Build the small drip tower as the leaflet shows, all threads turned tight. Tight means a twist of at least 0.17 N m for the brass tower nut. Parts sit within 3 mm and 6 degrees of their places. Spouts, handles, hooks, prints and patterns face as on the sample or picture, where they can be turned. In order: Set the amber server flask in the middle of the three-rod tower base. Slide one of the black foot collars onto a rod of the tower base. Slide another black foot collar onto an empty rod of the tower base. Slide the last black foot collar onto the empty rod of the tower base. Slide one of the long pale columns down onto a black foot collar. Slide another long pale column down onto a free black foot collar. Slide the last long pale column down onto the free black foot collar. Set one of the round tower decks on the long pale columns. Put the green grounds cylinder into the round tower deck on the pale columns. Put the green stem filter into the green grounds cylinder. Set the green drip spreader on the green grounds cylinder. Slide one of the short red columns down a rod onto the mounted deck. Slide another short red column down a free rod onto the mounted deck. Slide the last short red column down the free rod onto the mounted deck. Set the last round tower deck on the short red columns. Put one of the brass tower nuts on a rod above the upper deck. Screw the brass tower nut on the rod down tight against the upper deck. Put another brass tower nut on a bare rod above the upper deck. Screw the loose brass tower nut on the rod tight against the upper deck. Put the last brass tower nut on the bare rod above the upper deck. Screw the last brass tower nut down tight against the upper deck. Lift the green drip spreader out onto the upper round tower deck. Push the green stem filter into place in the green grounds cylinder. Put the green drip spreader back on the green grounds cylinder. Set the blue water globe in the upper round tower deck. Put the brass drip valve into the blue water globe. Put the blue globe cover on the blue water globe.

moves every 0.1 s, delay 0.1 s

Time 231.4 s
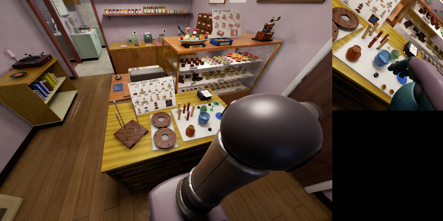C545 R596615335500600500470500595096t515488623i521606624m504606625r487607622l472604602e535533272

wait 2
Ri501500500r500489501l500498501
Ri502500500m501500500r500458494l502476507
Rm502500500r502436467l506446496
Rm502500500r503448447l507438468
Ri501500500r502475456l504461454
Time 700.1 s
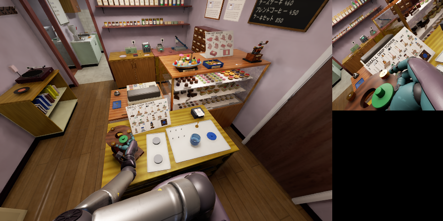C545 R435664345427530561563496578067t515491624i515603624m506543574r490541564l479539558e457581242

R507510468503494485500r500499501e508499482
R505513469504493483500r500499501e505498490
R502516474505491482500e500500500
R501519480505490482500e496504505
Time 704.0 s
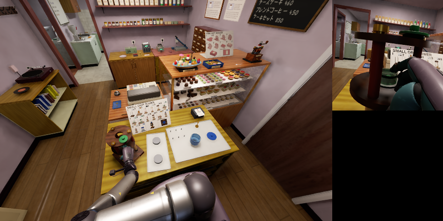C545 R422697345442564550507442581072t515488623i515606624m506543574r490540566l478539560e447612244

R495500505491503495500
R496500504491503495500
R498500503492503495500
R499501501493503495500
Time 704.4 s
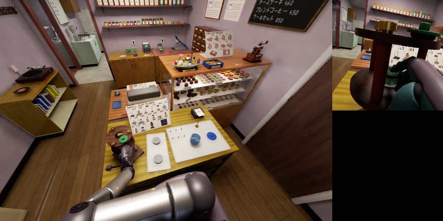C545 R420697347448572546507450586072t515488623i515606624m506543574r490540566l478539560e447605248

R500501500495502496500
R500500500496501498500
R501500499
hold
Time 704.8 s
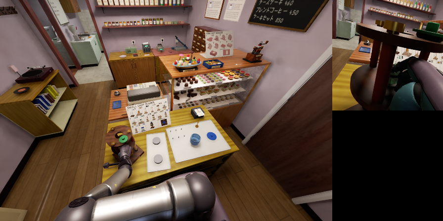C545 R419698347453577542507456589072t515488623i515606624m506543574r490540566l478539560e447601250

R501500498
R500499498
R500499498
R500499498
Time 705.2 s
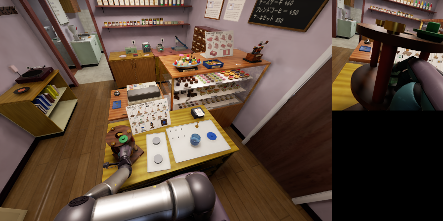C545 R419698347453578541507457590072t515488623i515606623m506543574r490540566l478539560e448600250

hold
R501499499501500501500
R502499499503499502500i500498501
R503499499506498503500i500499500
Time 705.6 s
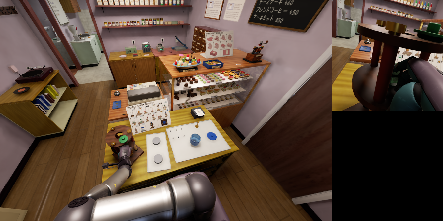C545 R419698346452578542507456590072t515488623i515606623m506543574r490540566l478539560e448600250

R505498497508497505500
R506497496510496506500e499524486
R507497494510496507500i500501500e500527484
R507497493511496506500e500525486
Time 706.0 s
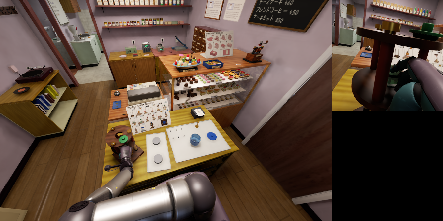C545 R420698346448572546507450586071t515488623i515605624m506543574r490540566l478539560e447605248

R508497492509496506500e501523488
R507497493508497504500e501517491
R506498495505497503500
hold
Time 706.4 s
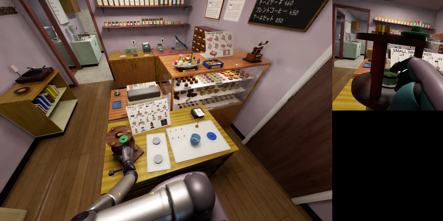C545 R422696344441563551507441580072t515488623i515606624m506543574r490540566l478539560e447613243

hold
hold
R504499497
R506499493
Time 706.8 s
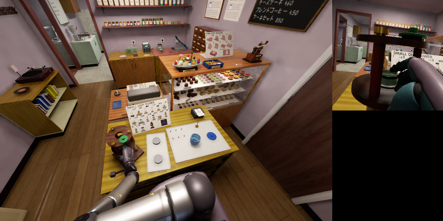C545 R422696343440561552506439579071t515488623i515606624m506543574r490540566l478539560e447614242

R509498489
R512497485t500511502i500495502
R514496482t500517502i500489502
R516496480i500489501
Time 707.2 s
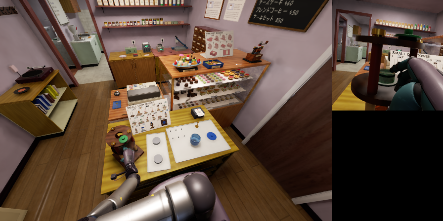C545 R425696339440561552506439579065t515493624i515603625m506543574r490540566l478539560e448613240

R516495479500501501500t500511500i500488500e507492483
R516493480499501502500t500509499i500490499e507491485
R517489483497502503500t500511499i500488500e507485488
R517486486495502505500t500512500i500487500e507481490
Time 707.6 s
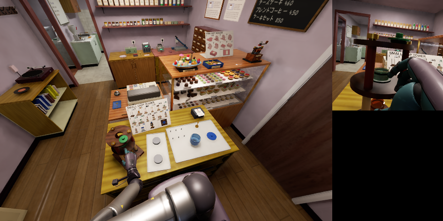C545 R430694332439560552508440579041t515509624i515587625m506543574r490540566l478539560e450611236

R517483490493503507500t500511500i500487500
R516480493492504509500t500509500i500488500
R513478496492506510500t500499500i500498500
R511477498491507511500t500504499i500495499m500500499r500500498l501500499
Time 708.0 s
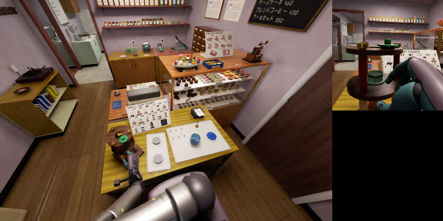C545 R435687329436559549517448584021t515521624i515572625m506543574r490540566l478539560e453601234

R507476501491508512500t500502500i500497500m500500501r500501500l501500500
R505475502491509514500
R503475503492510515500t500499500i500501500r500500501
R503475504493511515500t500504499i500496499m500501499r500500499
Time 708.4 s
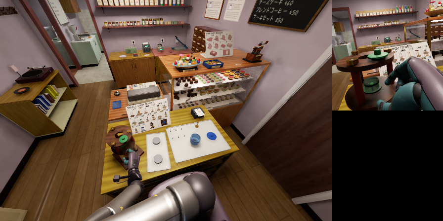C545 R437680329433555550530459586018t515523624i515570625m506543574r490541566l479539559e455592236

R503476505493511516500t500502500i500499500m500501500r500499500e511472506
R503477506494510516500t500503500i500497500
R502479509495509516500t500506499i500494499m500500498r500500498l500500498
R502481514496509516500t500499500i500501500m500500501r500501500l500499500
